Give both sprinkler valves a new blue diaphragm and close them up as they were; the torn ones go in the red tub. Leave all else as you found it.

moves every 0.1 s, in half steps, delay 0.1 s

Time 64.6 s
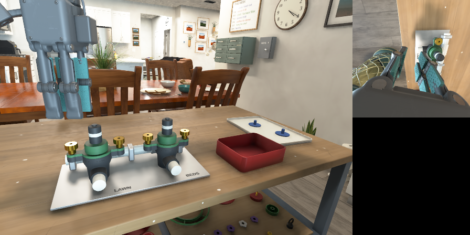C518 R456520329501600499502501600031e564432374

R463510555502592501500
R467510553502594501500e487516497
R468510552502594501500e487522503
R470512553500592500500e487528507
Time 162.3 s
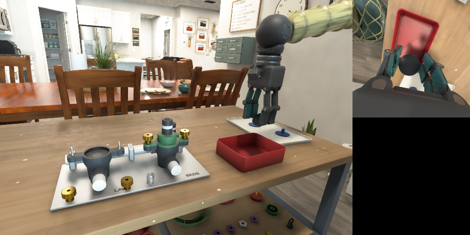C518 R563544391500600500457500590052e673457430

R498546499500500500500
R498520499
R500506500
hold
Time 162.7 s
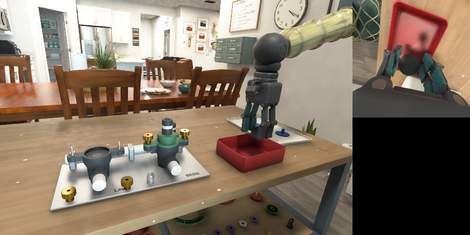C518 R563552391500600500457500590052e671462432

hold
hold
R500516497
R500534497
R500548497
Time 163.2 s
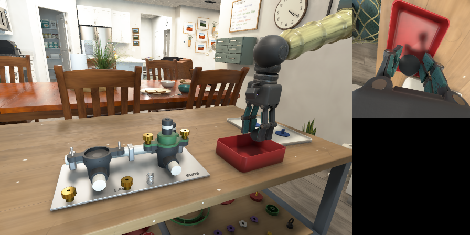C518 R563555391500600500457500590052e671462432

R501552498
R501544498e494528508
R501530498
R500514500
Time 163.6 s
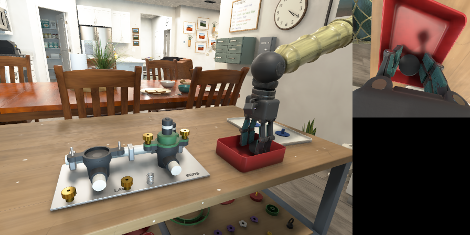C518 R563565391500600500457500590052e668468434

R498504499
hold
hold
R500500500500500500510
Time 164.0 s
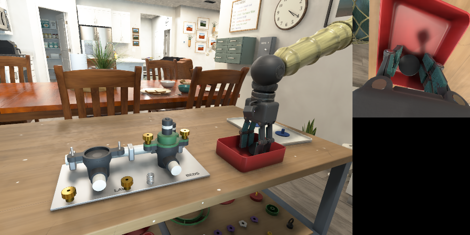C518 R563566391500600500457500590052e668469434

hold
hold
hold
R500496500
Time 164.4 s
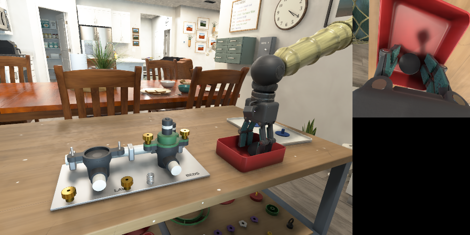C518 R563566391500600500457500590063e668469434

R500482500
R500466500
R500458500
R506458505500500500464
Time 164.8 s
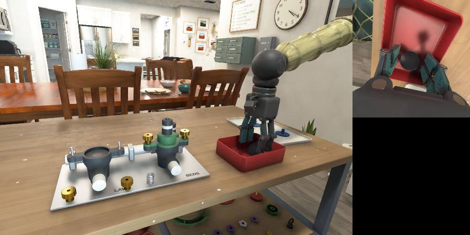C518 R563561391500600500457500590063e669467434

R525468523
R546478542500502500500
R563488559e594516486
R573494569498502499500e605524482
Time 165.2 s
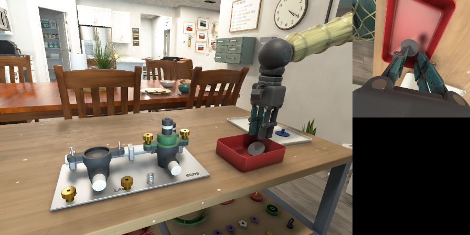C518 R570555397499600500458500591027e678464432

R578496576498504499500e605524475
R576496574e601520471
R577498573501502498500e595522469
R577498573501502498500e590528468
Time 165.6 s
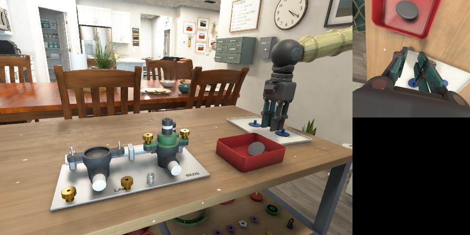C518 R587554413499600499460501591027e701469426

R579496574501504498500
R578496576
R573500572501502498500
R566504564501504498500
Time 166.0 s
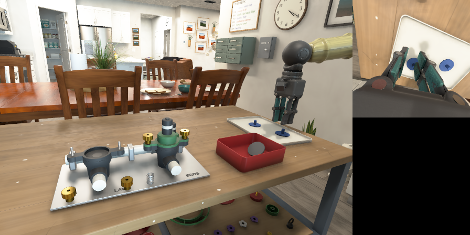C518 R604554429499600499462501592027e720475419

R549510547
R530516530
R513524513
R503528503
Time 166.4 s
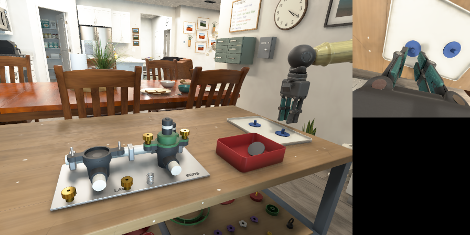C518 R614557438500600499463501593027e729479414

R498518499
hold
hold
hold
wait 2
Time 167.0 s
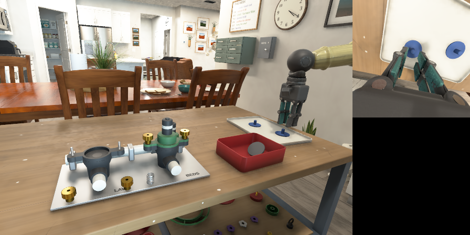C518 R614560438500600500463500593027e729480414

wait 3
R500514500
R503530503
R503534503
R500528500
